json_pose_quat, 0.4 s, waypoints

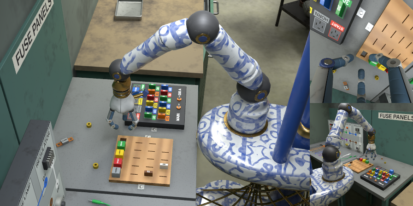R 499 86 91, -1 -1 -100, -12 99 0, 43, tips 0 -30 146, 26 15 146, -25 14 146. Base. Camera 181 1155 1212, 14 -72 -68, -98 -20 1
{"arm": {"position": [0.499, 0.086, 0.091], "rotation": [0.004, 0.062, -0.998, 0.002], "gripper": 0.043, "thumb": [0.000, -0.030, 0.146], "index": [0.026, 0.015, 0.146], "middle": [-0.025, 0.014, 0.146]}, "base": [0.000, 0.000, 0.000]}

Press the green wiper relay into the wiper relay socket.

{"arm": {"position": [0.497, 0.141, 0.069], "rotation": [0.001, 0.059, -0.998, -0.002]}}
